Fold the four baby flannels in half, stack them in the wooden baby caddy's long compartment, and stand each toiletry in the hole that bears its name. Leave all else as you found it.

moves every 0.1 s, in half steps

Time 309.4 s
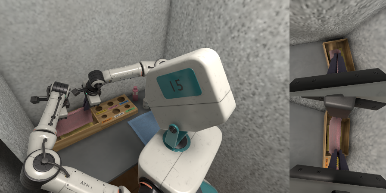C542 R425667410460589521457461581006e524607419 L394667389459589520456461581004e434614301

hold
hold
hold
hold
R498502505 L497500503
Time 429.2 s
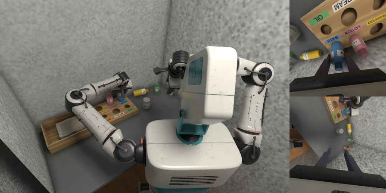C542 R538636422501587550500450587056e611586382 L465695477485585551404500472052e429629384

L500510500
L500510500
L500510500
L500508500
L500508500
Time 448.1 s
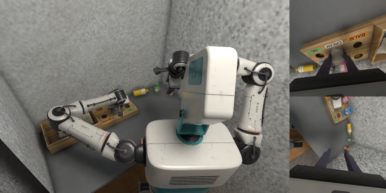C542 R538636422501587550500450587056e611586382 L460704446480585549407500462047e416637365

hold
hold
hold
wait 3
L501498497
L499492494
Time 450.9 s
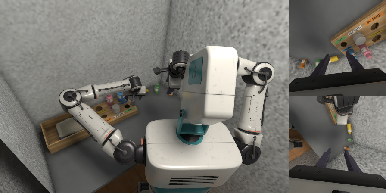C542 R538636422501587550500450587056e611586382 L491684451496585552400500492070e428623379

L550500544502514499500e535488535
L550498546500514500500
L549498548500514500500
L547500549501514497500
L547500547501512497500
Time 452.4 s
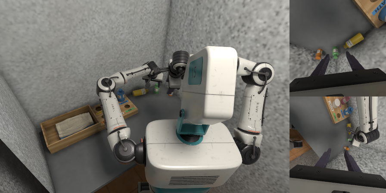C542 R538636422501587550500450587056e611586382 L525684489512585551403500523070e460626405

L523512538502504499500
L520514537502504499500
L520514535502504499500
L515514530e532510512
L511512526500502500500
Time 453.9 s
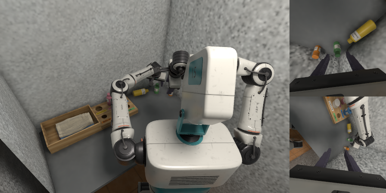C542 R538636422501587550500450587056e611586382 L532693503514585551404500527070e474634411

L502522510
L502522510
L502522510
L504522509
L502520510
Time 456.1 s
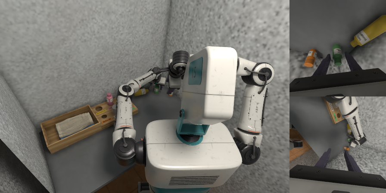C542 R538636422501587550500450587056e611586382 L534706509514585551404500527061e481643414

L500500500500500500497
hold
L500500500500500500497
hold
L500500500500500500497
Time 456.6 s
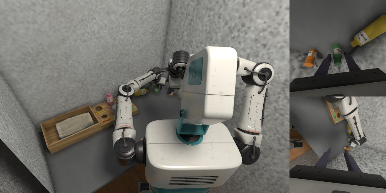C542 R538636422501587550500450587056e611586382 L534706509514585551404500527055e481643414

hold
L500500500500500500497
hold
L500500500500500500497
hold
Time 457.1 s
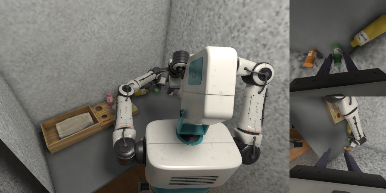C542 R538636422501587550500450587056e611586382 L534706509514585551404500527046e481643414

L500500500500500500497
hold
L500500500500500500497
hold
L500500500500500500497
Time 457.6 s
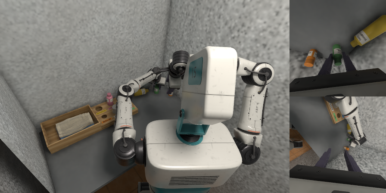C542 R538636422501587550500450587056e611586382 L534706509514585551404500527040e481643414

hold
L500500500500500500497
hold
L500500500500500500497
L500500500500500500497
L500500500500500500497
hold
L500500500500500500497
hold
L500498500
L500494500
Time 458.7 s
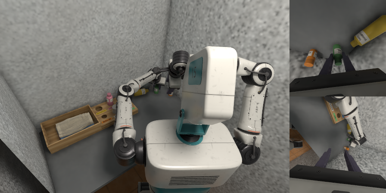C542 R538636422501587550500450587056e611586382 L534706509514585551404500527036e481643414

L500486500
L500478500e501482497
L499472498
L498468496
L497466493
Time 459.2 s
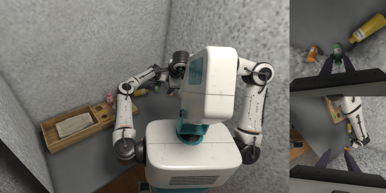C542 R538636422501587550500450587056e611586382 L534699508514585551404500527036e480639413

L493466488500498500500
L489466481500496500500
L484470474500494500500
L480478469500492500500
L475488467500490500500
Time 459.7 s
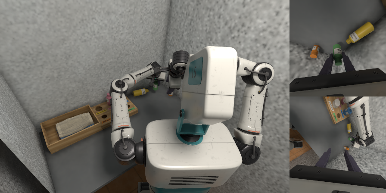C542 R538636422501587550500450587056e611586382 L530692502511584552402500521036e473633411

L470492465500490500500
L466496462500490500500e461476484
L466498462498488501500
L464500463498488501500
L462500462500488500500
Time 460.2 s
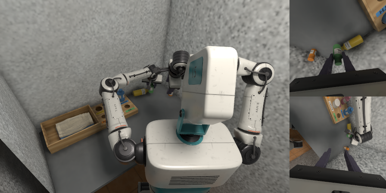C542 R538636422501587550500450587056e612586382 L521691493506584553401499512036e462628406

L457500462499488498500
L457500462497488499500
L457498460498486501500
L455498461500486500500e466484476
L455500461500486500500
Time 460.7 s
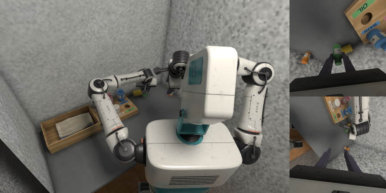C542 R538636422501587550500450587056e612586382 L508691481499584554400500498036e451625400

L455500461498486501500
L455500461498488501500
L455500463500488500500
L456500464500488500500
L458500468498488501500
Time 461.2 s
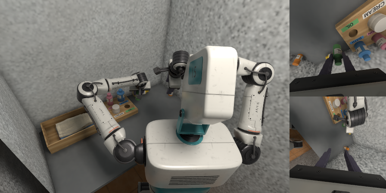C542 R538636422501587550500450587056e612586382 L496691471493584553401500486036e440624393

L459500470498488501500e476494475
L461500471500490500500
L464498472500490500500
L465500474498490501500
L466500478498492501500
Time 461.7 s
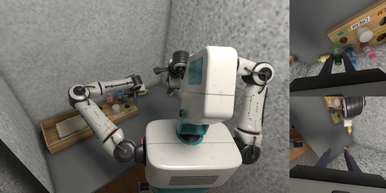C542 R538636422501587550500450587056e612586382 L485691463488585552403500477036e433624386

L470504480500492500500
L472510481500492500500
L477514486498494501500
L480516489498496501500
L485514491500496500500
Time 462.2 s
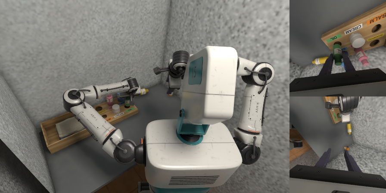C542 R538636422501587550500450587056e612586382 L478694459485585551404500471036e429626382

L491508495
L495504498
hold
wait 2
L502500499
L502502499
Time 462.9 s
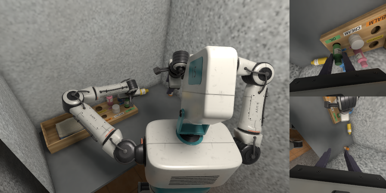C542 R538636422501587550500450587056e611586382 L478695458484585551404500470036e428627381

L502506499
L500508500
L500506500
L500504500e502494499
L500506500
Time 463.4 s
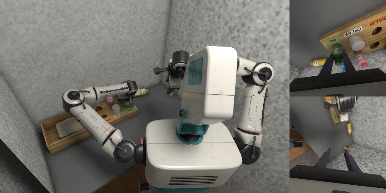C542 R538636422501587550500450587056e611586382 L478697458484585551404500470036e428627381

L500504500
L500506500
L500506500
L500508500
L500510500
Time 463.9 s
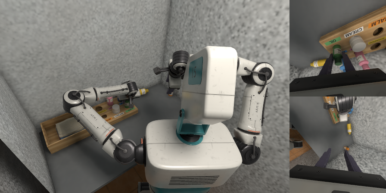C542 R538636422501587550500450587056e611586382 L478699458484585551404500470036e428627381

L500510500
L500510500
L502510499
L502510499
L500510500
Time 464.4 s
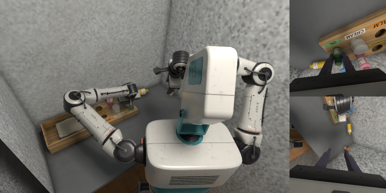C542 R538636422501587550500450587056e611586382 L478702458484585551405500470036e428629382

L500510500
L500508500
L500506500
L499506498
L499506498
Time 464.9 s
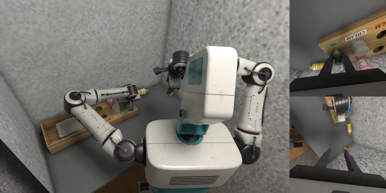C542 R538636422501587550500450587056e611586382 L478704458484585551404500470036e428630383

L500504500
L500502500
L500504500
hold
L500506500
L500508500
L500510500
L500500500
hold
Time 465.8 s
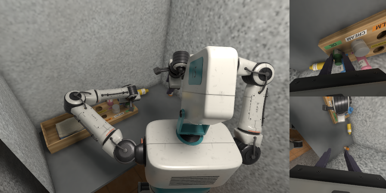C542 R538636422501587550500450587056e611586382 L478704458484585551404500470036e428630383

hold
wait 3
L500500500500500500526
hold
hold
hold
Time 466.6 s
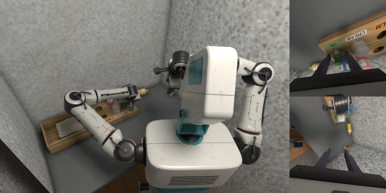C542 R538636422501587550500450587056e611586382 L478704458484585551404500470062e428630383

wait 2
L499500498
L498498496
L499492494
L502488488
L503484486
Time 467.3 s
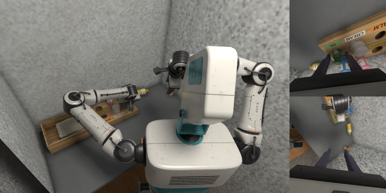C542 R538636422501587550500450587056e611586382 L478703457484585551404500470062e427630382

L504478483
L504474483
L503472488
L506472489
L508468492
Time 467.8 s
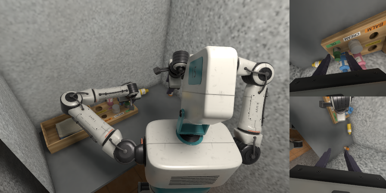C542 R538636422501587550500450587056e611586382 L479696453484585551404500470062e426627379

L512464497500500500504
L516464502
L524464505500498500512e523472512
L531468506
L536474513500498500515
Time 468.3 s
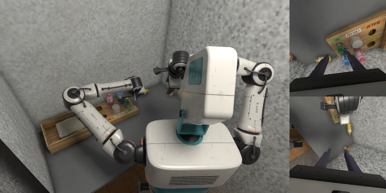C542 R538636422501587550500450587056e611586382 L484686453484585551405500470074e431622381

L540484517500496500500
L543494523500496500511
L540502531500496500500
L536508537500496500510
L535510540
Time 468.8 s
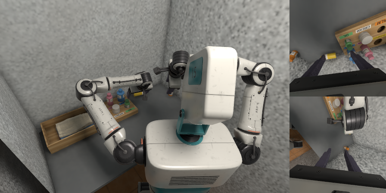C542 R538636422501587550500450587056e611586382 L495685461481585550406500466106e442619391

L532512543502498499510e542498532
L528512545502496499500
L526512545500496500507
L524514544500498500500
L519516544502498499505
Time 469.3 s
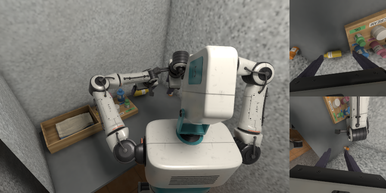C542 R538636422501587550500450587056e611586382 L503688473480585549407499463123e454620400

L515516544502498499500
L510516544
L504518540
L499520538
L497520534e518512512
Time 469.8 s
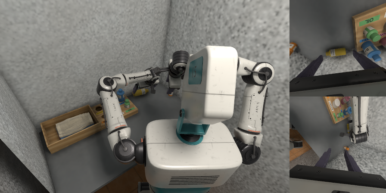C542 R538636422501587550500450587056e611586382 L505693484480585549408500462128e461625405

L498520531
L499520529
L499522527
L498524525
L497522523
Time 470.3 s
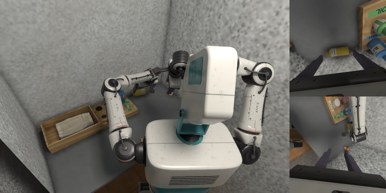C542 R538636422501587550500450587056e611586382 L505699491480585549408500462128e465630408

L497522519
L497518514
L498512510
L500506504
L501502502
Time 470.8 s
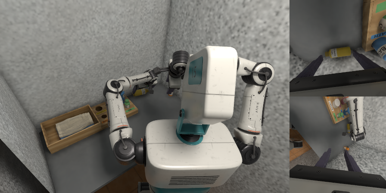C542 R538636422501587550500450587056e611586382 L504703495480585549407500462128e466633409

hold
hold
hold
L499502503
L500506504
L500508504
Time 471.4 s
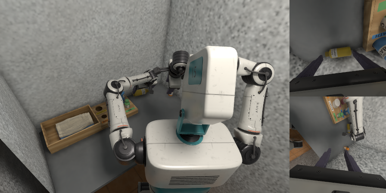C542 R538636422501587550500450587056e611586382 L504704496480585549408500462128e467633410

L497508503
L497508503
L498508505
L500508504
L500508504
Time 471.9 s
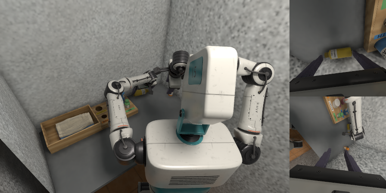C542 R538636422501587550500450587056e611586382 L504707497480585549408500462128e467635410

L498506505
L498506505
L500508504
L500508504
L498510505
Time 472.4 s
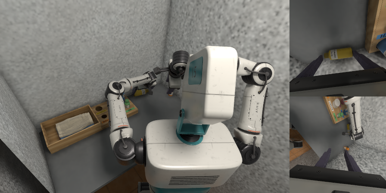C542 R538636422501587550500450587056e611586382 L503709499480585549408500462128e468636410

L496510506
L498510505
L498508505
L498508505
L496510506
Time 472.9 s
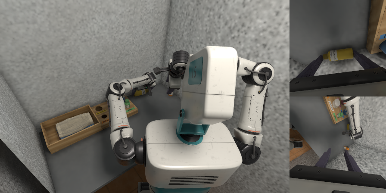C542 R538636422501587550500450587056e611586382 L502711500480585549408500462128e468638411

L498510505e508500503
L498508505
L497506503
L499506503
L499504503
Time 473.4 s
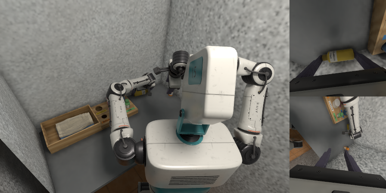C542 R538636422501587550500450587056e611586382 L502713501480585549408500462128e469639411

L501504502
hold
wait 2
L500498500500500500497
hold
hold
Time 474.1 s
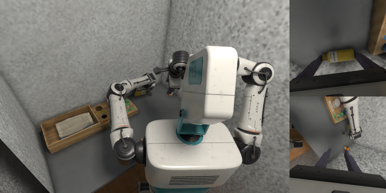C542 R538636422501587550500450587056e611586382 L502714502480585549408500462125e470639411

hold
L500500500500500500497
hold
L500500500500500500497
L500500500500500500497
hold
L500500500500500500497
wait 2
L500498500
L501494497
L502490495
L505486491500502500500
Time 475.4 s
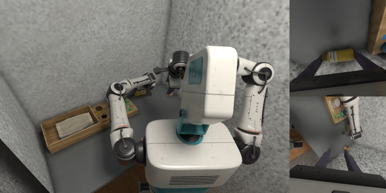C542 R538636422501587550500450587056e611586382 L502712501480585549407500462124e469639411

L509484485500506500500
L513484479500512500500
L516486476500520500500
L519490474500528500500
L520494472500532500500
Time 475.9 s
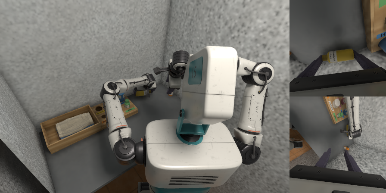C542 R538636422501587550500450587056e612586382 L506709495489585552402500480124e462635409

L521494473500534500500
L520494476500536500500e467490484
L520496476500536500500
L518498477498534501500
L517498479500534500500
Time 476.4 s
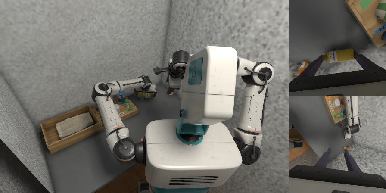C542 R538636422501587550500450587056e612586382 L511708488505585553401500510124e453634404

L518500481500534500500
L518500481500534500500
L516500482500534500500
L514500483500534500500
L515500485500534500500e486506493
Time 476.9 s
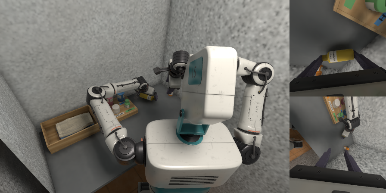C542 R538636422501587550500450587056e612586382 L516708483524585548411500545124e446637401

L515500485500534500500e489506494
L515500485500534500500e489512496
L515500485500536500500e489516496
L513500486500536500500
L515500485500534500500
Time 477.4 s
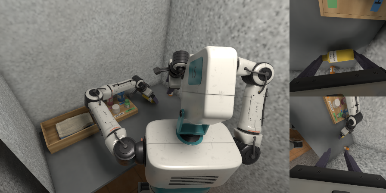C542 R538636422501587550500450587056e611586382 L520709479537585538428500570124e443640400

L515500485500534500500
L515500485500536500500
L514500487500536500500
L514500487503534501500
L513500486503534501500
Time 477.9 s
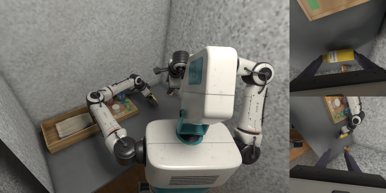C542 R538636422501587550500450587056e611586382 L524709475548585524455500589124e444646401

L513502486500534500500e516508511
L516502487500534500500
L514504487500532500500
L510506489500526500500
L509508490500518500500
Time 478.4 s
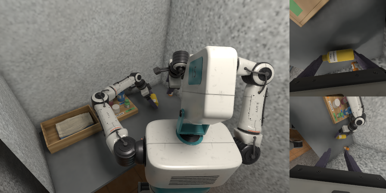C542 R538636422501587550500450587056e611586382 L528710471553585507486500599124e449649405

L508512492500512500500
L505514496502508499500
L501512497500504500500
L499510498500502500500
hold
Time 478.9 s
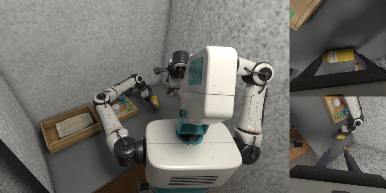C542 R538636422501587550500450587056e611586382 L529713470553585504492500600124e451652405

L500502500
L500502500
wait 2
L500502500501502502503
hold
L500502500500500500500
R501498502 L500500500
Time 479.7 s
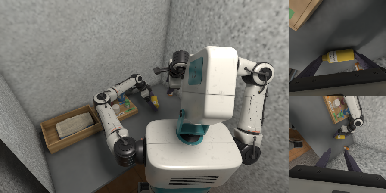C542 R538636422501587550500450587056e611586382 L529714470553585504492500600127e451652406

R502496504 L500494500
R502494506503500501500 L500488500
R503490507504500500500 L500484500
R505486511 L500482500
R506484513504500500500 L500480500
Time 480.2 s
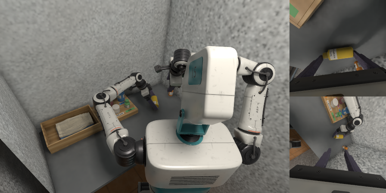C542 R538634424501586552500448586056e612586382 L529710470553585504492500600127e451650405

R506484515506500499500 L500478500
R506482515506500499500 L500478500
R507480517506500499500 L500478500
R508480518506500499500 L501478502e502480499
R508478518507500501500 L501476502e502480499
